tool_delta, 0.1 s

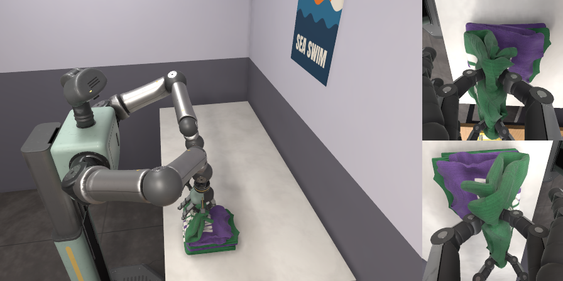R -49 907 887, -3 98 17, -99 -1 -14, 7, tips 0 -14 144, 23 78 145, 0 11 145, -23 89 140. L -75 907 1015, 0 100 -6, 99 1 14, 7, tips 0 14 144, 23 -78 145, 0 -11 145, -23 -78 145. Base. Camera 1939, -1 54 84, 100 1 0

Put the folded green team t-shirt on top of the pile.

R502490509500500500493t500507497i500501500m500488495r500500500 L501512509500500500493t500492497i500500500m500511495r500499500 B500500500
